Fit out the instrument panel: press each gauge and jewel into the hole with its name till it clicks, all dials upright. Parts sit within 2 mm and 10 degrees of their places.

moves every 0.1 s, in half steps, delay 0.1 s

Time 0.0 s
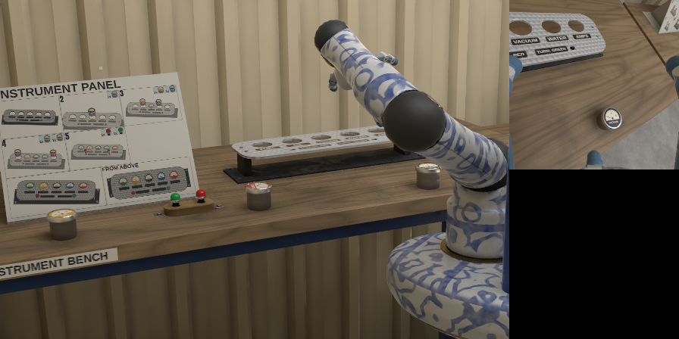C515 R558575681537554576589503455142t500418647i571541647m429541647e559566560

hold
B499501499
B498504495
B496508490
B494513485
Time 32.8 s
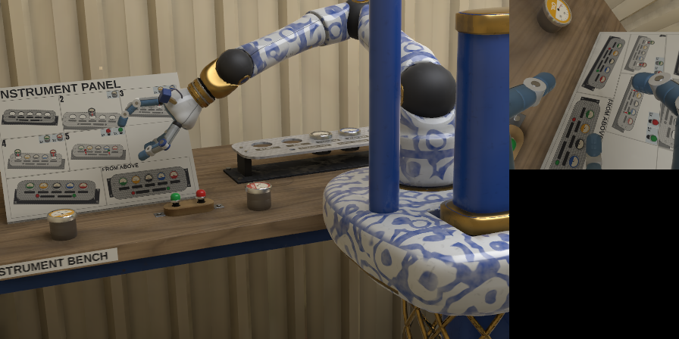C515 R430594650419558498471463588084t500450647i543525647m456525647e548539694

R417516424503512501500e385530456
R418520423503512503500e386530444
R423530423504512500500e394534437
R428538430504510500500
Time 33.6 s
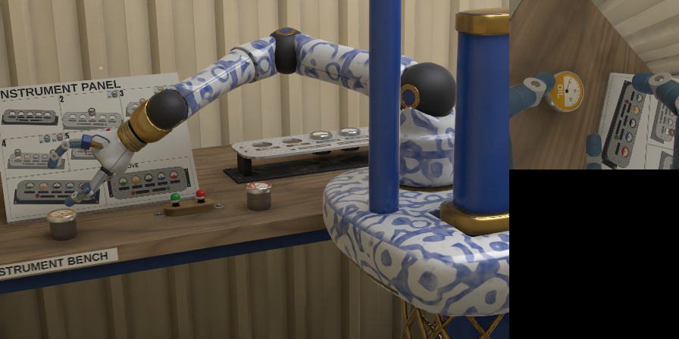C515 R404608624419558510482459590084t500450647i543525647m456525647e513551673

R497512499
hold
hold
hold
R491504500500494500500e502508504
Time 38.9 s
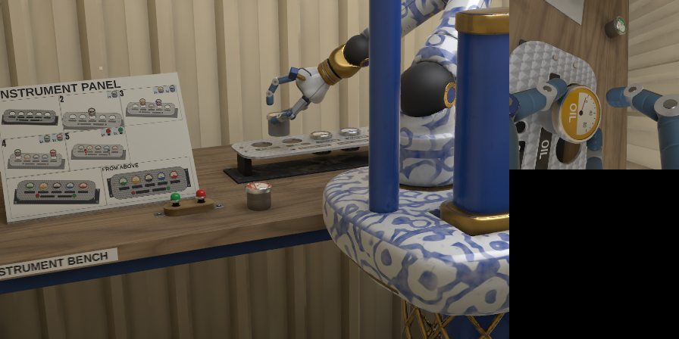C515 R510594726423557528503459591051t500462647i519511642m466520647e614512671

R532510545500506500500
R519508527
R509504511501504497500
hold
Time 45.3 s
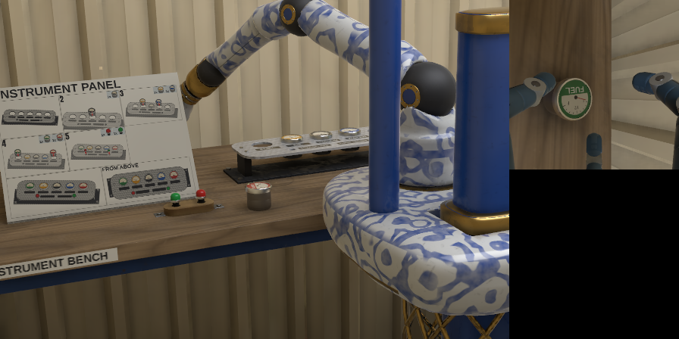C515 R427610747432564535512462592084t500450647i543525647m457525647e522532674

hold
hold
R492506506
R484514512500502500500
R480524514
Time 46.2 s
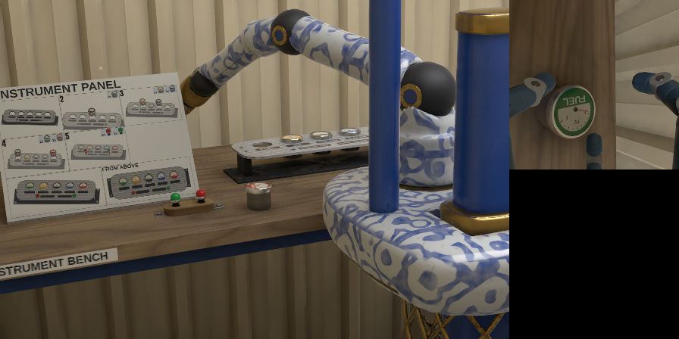C515 R423618750433565536513462592084t500450647i543525647m457525647e517543675

R501512502t500512500i490494500m510494500
Rt500512500i490494500m510494500
Rt500513500i489494500m511494500
Rt500502499i498499499m502498499
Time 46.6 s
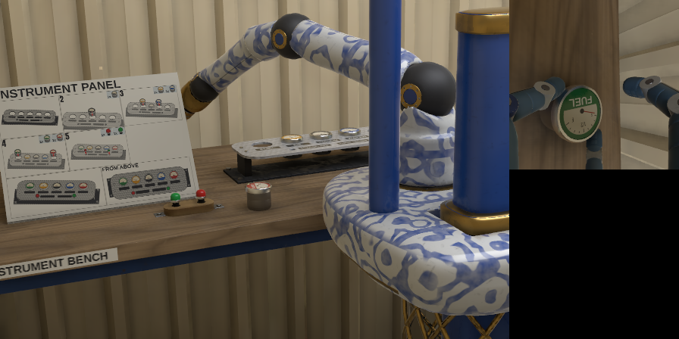C515 R423619750433564536513462592064t500460647i534519647m465521647e517544675

Rt500505498i495498499m507494498
Rt500508497i492496497m513490496
Rt500512497i490494497m515490496
Rt500514496i490494496m516488495
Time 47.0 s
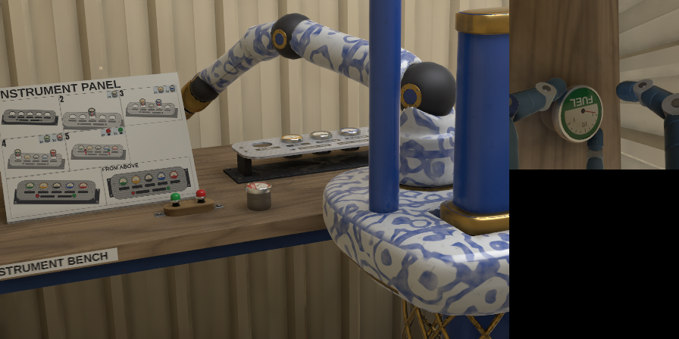C515 R423619750433564536513462592056t500461647i526516645m467521647e517544675

Rt500514497i494496498m513487496
Rm512485495
Rm511484495
R500496500
R500482500
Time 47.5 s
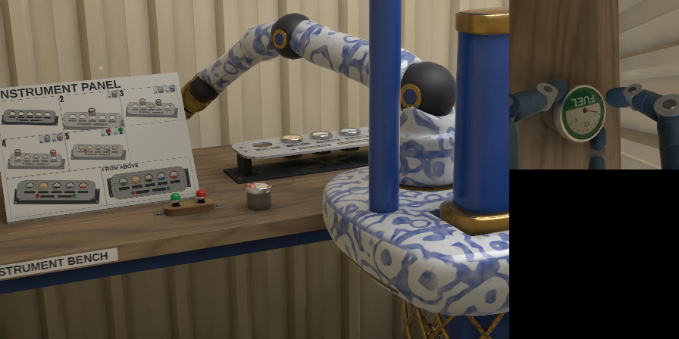C515 R423619750433564536513462592049t500462647i519511642m469523646e517544675

R502462499
R514434502500492500500m510483495
R531414505500482500500
R558412511500468500500e554446521
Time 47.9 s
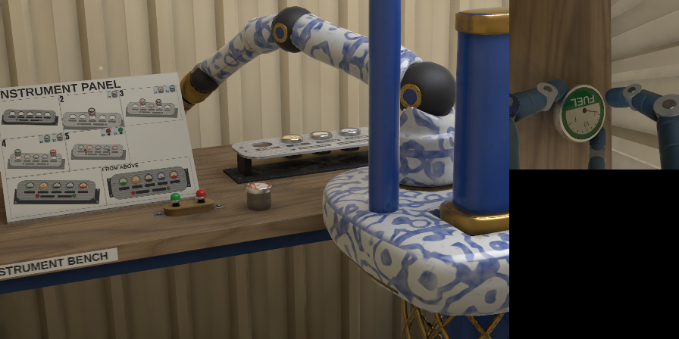C515 R425609751431564534510462592049t500462647i518511642m469522647e521535675

R580424512500454500500
R598442508500444500500
R606460502500440500500
R611476493500438500500
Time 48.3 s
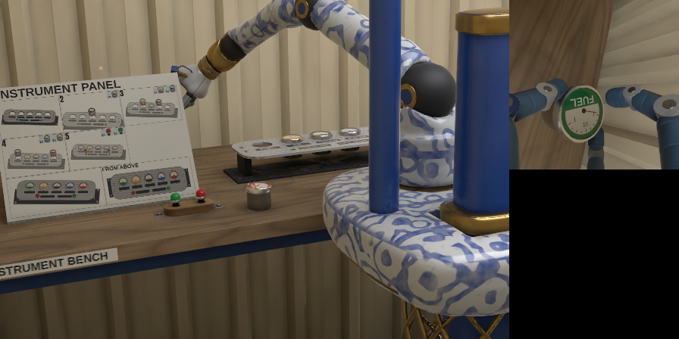C515 R442594752424564509478461590050t500462647i518511642m467521647e536529683

R612486486499438498500
R611494478499440498500
R610498471500442500500
R607504464500444500500
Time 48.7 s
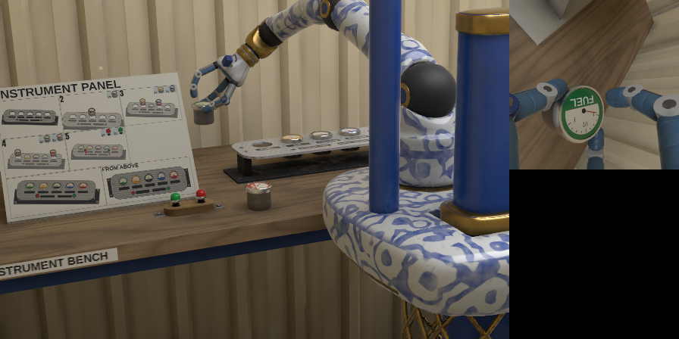C515 R463591748426564480446461575050t500462647i518511642m467521647e545532690

R604508459499446498500m511483495
R602512453497448499500
R598512450497450499500
R588514453499456498500
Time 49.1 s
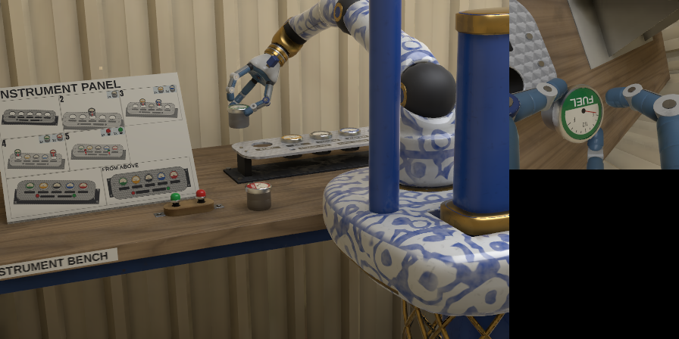C515 R488593737441564451420461545050t500462647i518511642m467521647e554535694

R573514458499464498500
R550512470499474498500
R529510482499484498500
R514506491
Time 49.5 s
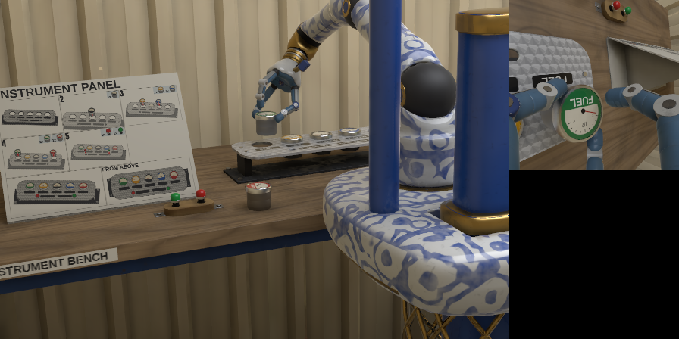C515 R502596729454564439412461526050t500462647i518511642m466521647e557533693

R505500497
hold
hold
R483508506500498500500
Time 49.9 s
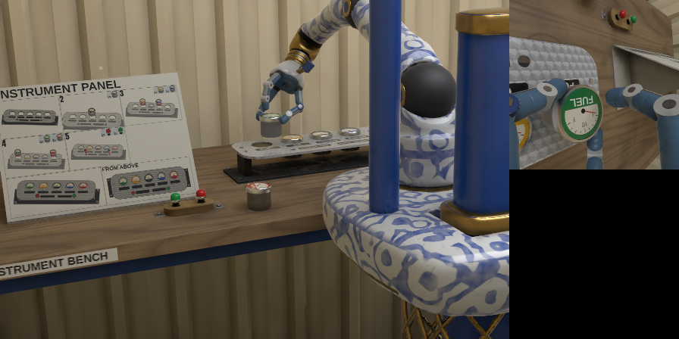C515 R503596728455564438411462525050t500462647i518511642m466521647e557533694

R467516511497498499500
R469522510497498499500
R480520505
R492516502
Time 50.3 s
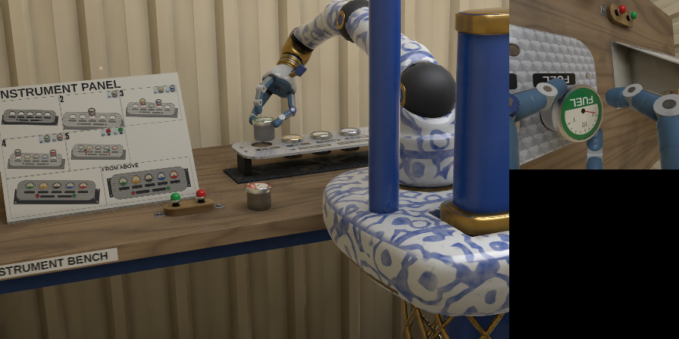C515 R498599730457564436410462524050t500462647i518511642m466521647e553540696

R496514502
R499512503
R500514500
R502522499
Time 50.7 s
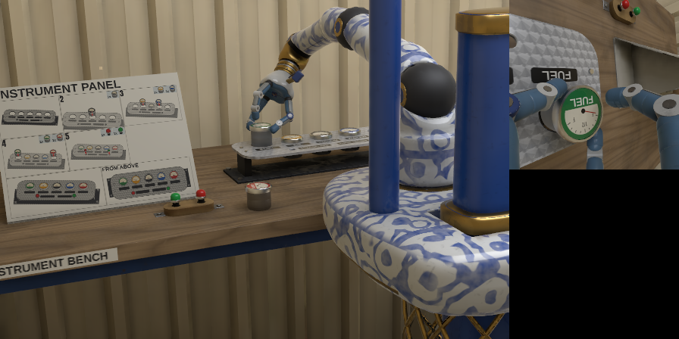C515 R497603730456564436410462524050t500462647i518511642m466521647e552544696

R502532499
R500532500
R500526500
R502516499
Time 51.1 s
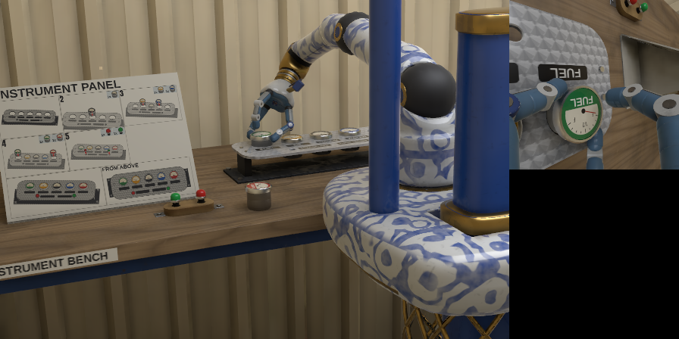C515 R497609730456563436411462524050t500462647i518511642m466521647e552548697

hold
hold
hold
R500504500t500506498m507492498
Rt500501500m500500501
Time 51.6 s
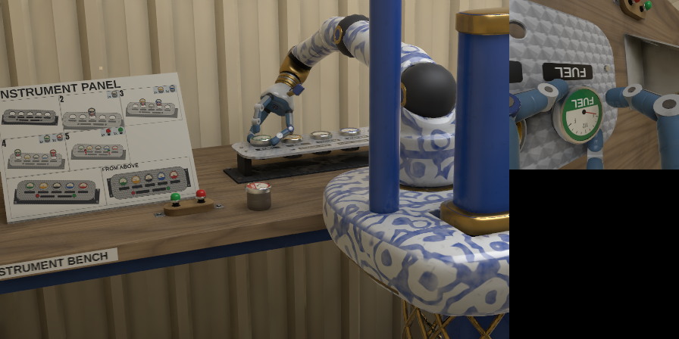C515 R497611730456564436410462524050t500463647i518511642m465521647e552548697

Rt500499500i501501500m499500500
Rt500497500i502501500m498499500
R498502501t500496500i503502500m498499499
R500498500t500495501m497500500
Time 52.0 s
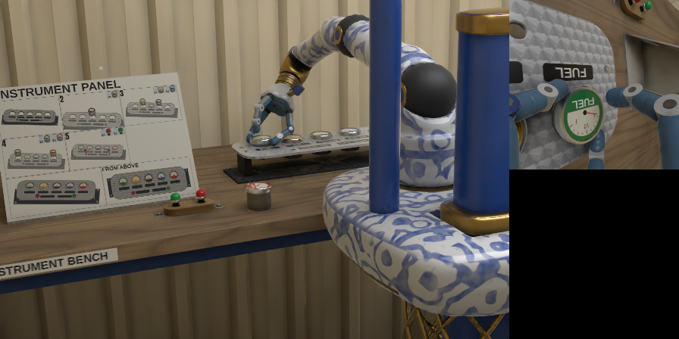C515 R497611730456564436410462524052t500463646i520511642m465524647e552548697

R502486499500500500500t500489501i514508503m491502500
R505472496497502499500t500488500i516509503m490502500
R511470486494508492500t500494500i516509503m494501500e501456488
R520474477491516484500t500500499m500499500
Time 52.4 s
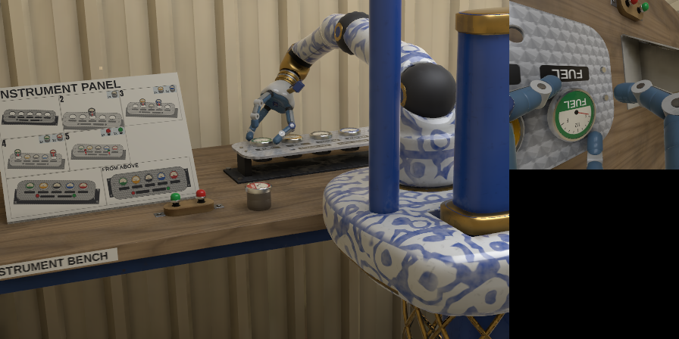C515 R497608730456563436410463525070t500454647i529517645m458525647e553545697

R523486474488518484500t500502500i505503501m504498500
R524498476488516484500t500502500
R514516487492510488500
R505530496i501501500m502499500
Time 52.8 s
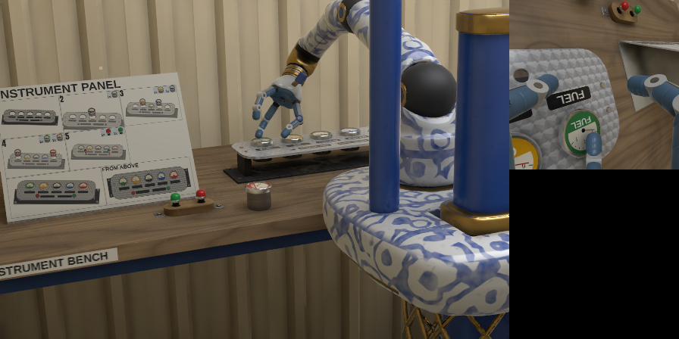C515 R502605725456563437411476538077t500453646i539522646m458524647e554534693

R502538499
R498544496m495499501
R496536491m487495503
Rm480494505
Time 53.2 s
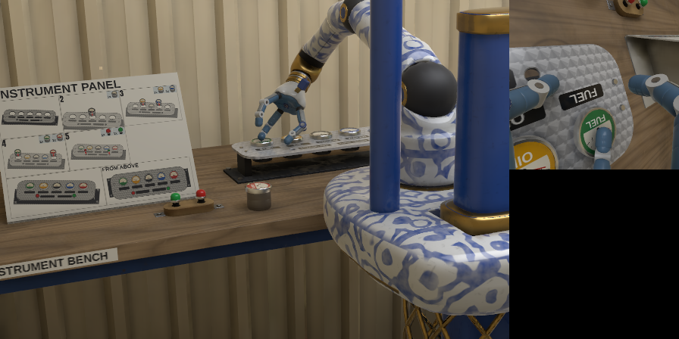C515 R504610726455564438412476540070t500454646i539523646m476528642e555535694

Rm474493506
Rm471493506
R493516490t500499500i501501500m467493505
R492502488t500496500i504502500m461495504
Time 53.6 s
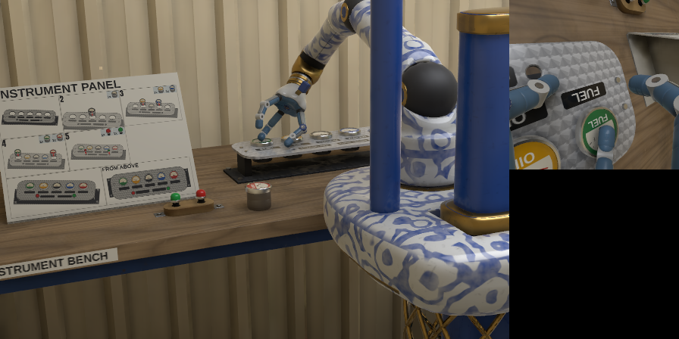C515 R504610726454565439412475540070t500454646i540523646m477529642e555535694

R492482488m458496503
R490446492492500497500m458497501
R485414496495508498500m464500499
R470394496497522499500m481502497
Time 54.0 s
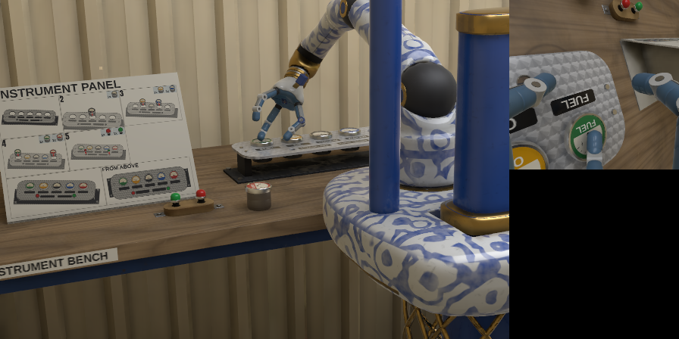C515 R501601724454564438412477542092t500450646i543525646m442523647e556528691

R452392491500536500500m512500500
R439406486501548502500m522501501e502406433
R430422482503560503500m521499501
R432440476505566502500m512501500
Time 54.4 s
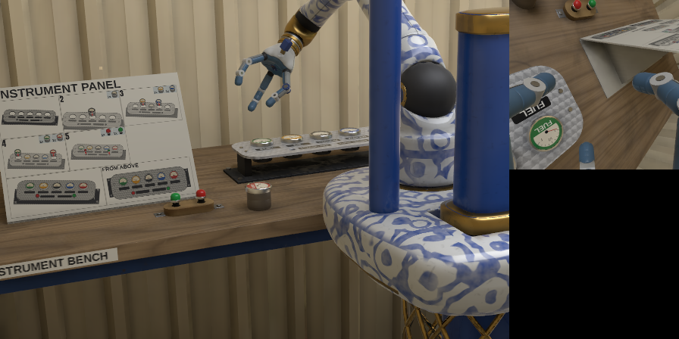C515 R492582723440564452425476562091t500450646i543525646m444524646e556514682

R440454470504568500500m506500500
R450468463504568500500
R458478457504566500500
R467486451504566500500
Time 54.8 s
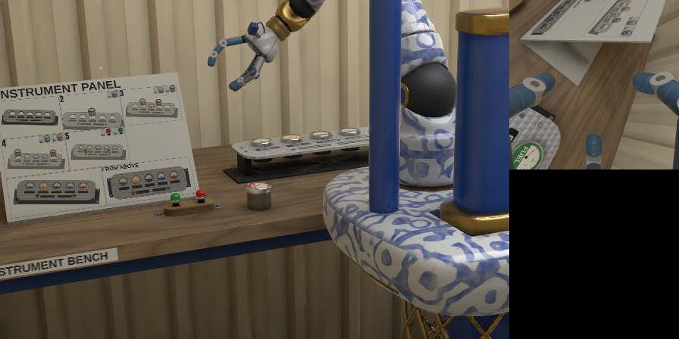C515 R477571717424565493469473591084t500450646i543525646m456525647e559491655

R473494446505568497500
R483500439505568496500
R490506434505568496500
R500514428502568495500
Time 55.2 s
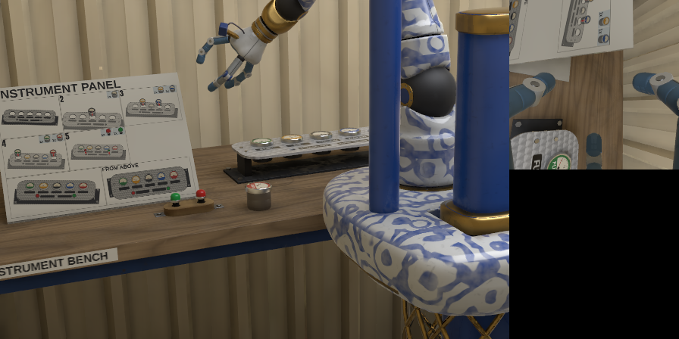C515 R472570706432566532516471594084t500450646i543525646m457525647e562484635

R509520423502568495500
R517526417502568495500
R524534414501568493500
R534542407501568493500
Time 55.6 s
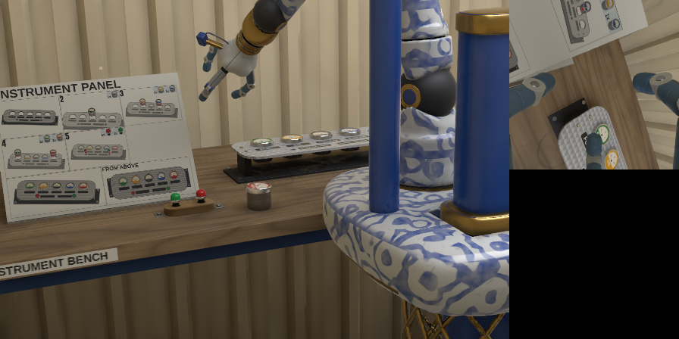C515 R476575691458567561559469574084t500450646i543525646m457525647e560483627

R542550404501566493500
R545556407499564494500
R547564410497560493500
R549574416497552493500
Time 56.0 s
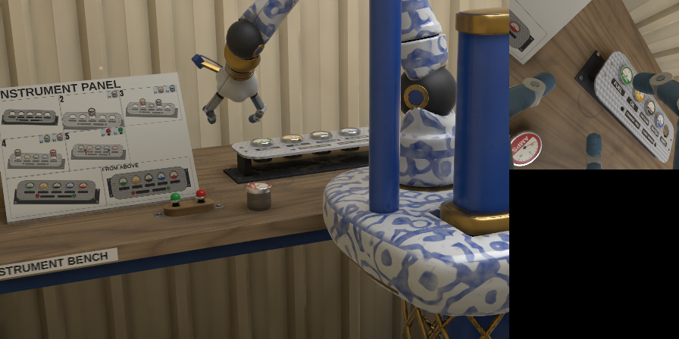C515 R486585671493568573586466539084t500450646i543525646m457525647e546487628

R547582425497544495500
R536586444498534496500
R523582463498522496500
R513562481498512496500
